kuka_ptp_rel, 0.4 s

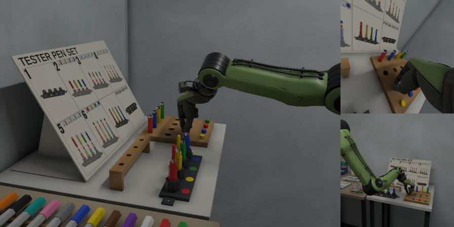R joints 5 31 92 -72 52, 499 -430 891, 3 -4 -100, 67 -74 5, 0, tips 15 40 125, 16 56 126, 6 44 69, -10 40 61. Torso joints 812. Camera 269 366 1208, 31 -90 -31, -94 -34 3

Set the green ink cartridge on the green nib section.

PTP_REL {A1 0.91, A2 0.83, A3 4.11, A4 -6.26, A5 1.85}
GRIP(0.4)
SET_thumb({thumb_x -0.2, thumb_y -2.8, thumb_z 0.8})
SET_index({index_x -1.0, index_y 2.0, index_z 1.5})
SET_middle({middle_x 0.0, middle_y 0.1, middle_z -2.3})
SET_ring({ring_x 0.0, ring_y 1.0, ring_z -1.7})
